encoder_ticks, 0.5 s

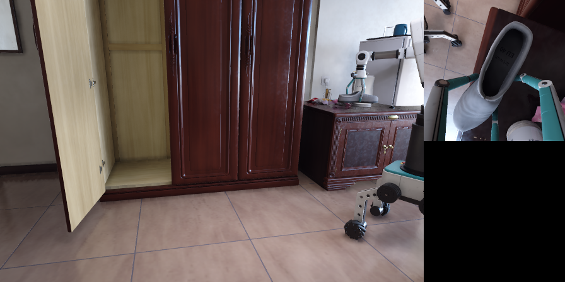R joints 74 75 -64 91 -98 86 -124, 550 -451 670, 0 0 -100, 75 -66 0, 87, tips 0 -47 202, 37 23 199, -50 31 202. Torso joints 164. Base. Camera -296 1604 906, 74 -62 -27, -64 -77 0
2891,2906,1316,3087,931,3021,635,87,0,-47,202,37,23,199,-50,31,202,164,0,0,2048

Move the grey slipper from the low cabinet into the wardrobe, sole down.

2929,2894,1310,3224,932,3071,743,71,0,-33,201,42,22,200,-42,22,202,164,0,0,2048
